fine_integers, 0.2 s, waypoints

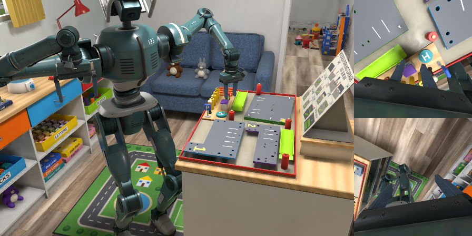R 239 -312 347, 0 -1 -100, -19 -98 1, 110. L 187 467 125, 1 0 -100, -15 -99 0, 40. Base. Camera 1333 -612 800, -74 49 -46, 56 83 -3
23927,-31248,34713,31194,-3046,-54,11000,18699,46686,12455,-31318,2406,-121,4011,0,0,0

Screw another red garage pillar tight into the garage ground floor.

23866,-31245,34720,31199,-3049,-58,11000,18656,46680,12479,-31310,2402,-131,4011,2852,-2367,-473
